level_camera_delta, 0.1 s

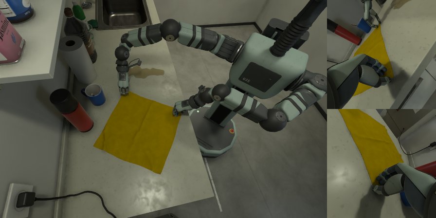R -152 742 526, 0 100 -2, 1 -2 -100, 13, tips 12 23 105, 17 51 105, 3 48 105, -10 49 102. L 137 742 406, -1 100 -1, 100 1 0, 14, tips 12 -23 105, 18 -50 105, 3 -48 105, -10 -51 102. Camera 755, 6 87 49, 100 -7 0

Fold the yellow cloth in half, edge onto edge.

R500503499499500500488t500508499i500495500m500496500r500495500 L496503500500500500488t500493499i500505500m500505500r500505500
